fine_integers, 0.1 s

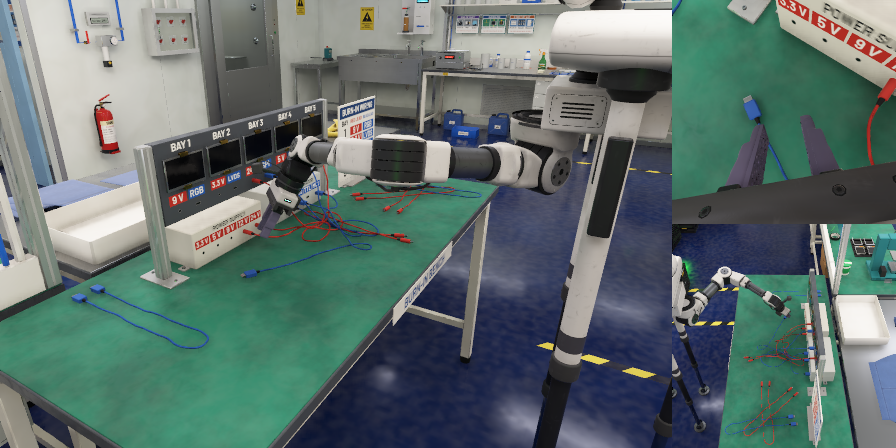R 836 174 98, 38 34 -86, 69 -73 2, 34. Base. Camera 165 1074 587, 42 -82 -39, -89 -46 -1
83585,17397,9761,-26654,-10657,-7317,3385,0,0,0

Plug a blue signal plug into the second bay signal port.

83041,21638,7461,-25661,-12263,-7061,3385,-7,4,2
